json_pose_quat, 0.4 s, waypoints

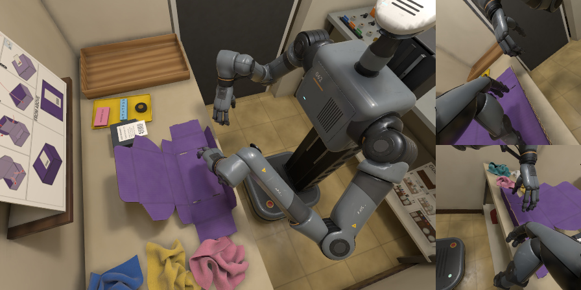R 378 -177 108, -27 -2 -96, 65 74 -19, 70, tips 17 4 124, 27 90 125, 6 90 124, -16 90 121. L 510 34 99, 10 -1 -99, -13 99 -2, 96, tips 17 13 122, 29 -106 123, 6 -107 125, -18 -107 121. Base. Camera 617 345 857, -17 -46 -87, -96 29 4
{"right": {"position": [0.378, -0.177, 0.108], "rotation": [0.122, -0.358, -0.924, 0.056], "gripper": 0.070, "thumb": [0.017, 0.004, 0.124], "index": [0.027, 0.090, 0.125], "middle": [0.006, 0.090, 0.124], "ring": [-0.016, 0.090, 0.121]}, "left": {"position": [0.510, 0.034, 0.099], "rotation": [0.052, -0.066, 0.996, -0.007], "gripper": 0.096, "thumb": [0.017, 0.013, 0.122], "index": [0.029, -0.106, 0.123], "middle": [0.006, -0.107, 0.125], "ring": [-0.018, -0.107, 0.121]}, "base": [0.000, 0.000, 0.000]}

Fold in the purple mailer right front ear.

{"right": {"position": [0.388, -0.174, 0.064], "rotation": [0.107, -0.365, -0.923, 0.050], "index": [0.027, 0.089, 0.125], "ring": [-0.016, 0.089, 0.121]}, "left": {"position": [0.511, 0.034, 0.051], "rotation": [0.052, -0.061, 0.997, -0.007], "index": [0.029, -0.106, 0.124]}}
